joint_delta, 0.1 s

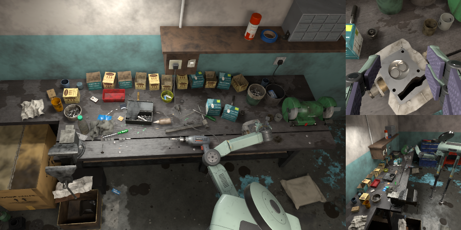R joints -53 103 79 105 115 69 -60, 882 -21 218, 75 -2 -66, -2 -100 1, 60. Torso joints 619. Base. Camera -278 359 1757, 55 11 -83, 30 -95 7

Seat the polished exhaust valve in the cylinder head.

done
